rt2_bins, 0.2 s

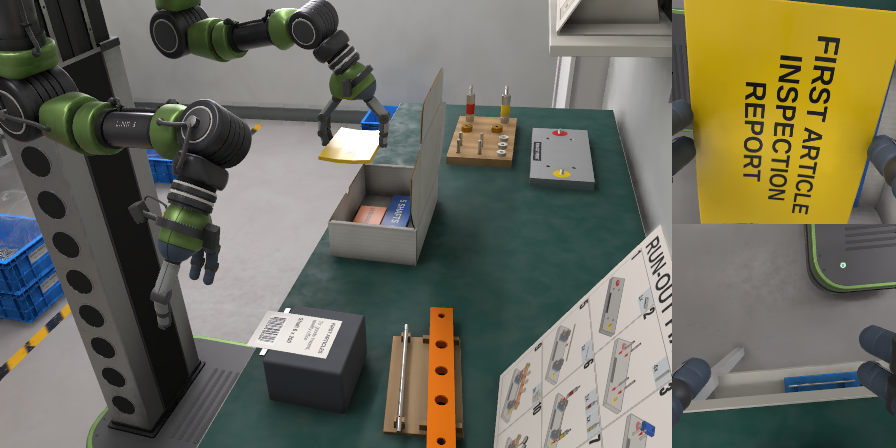R 305 -342 918, -24 0 -97, -1 100 0, 86, tips 0 -53 145, 12 51 147, -12 51 147. L 416 155 955, -1 1 -100, 100 0 -1, 100, tips 0 58 145, 12 -59 146, -12 -59 147. Base. Camera 748 -905 1417, -29 81 -51, 95 30 -7

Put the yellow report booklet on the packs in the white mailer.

0 128 128 128 128 128 128 80 128 128 128 128 128 128 128 128 128 128 128 128 128 128 128 83 128 128 128 128 128 128 128 128 128 126 120 128
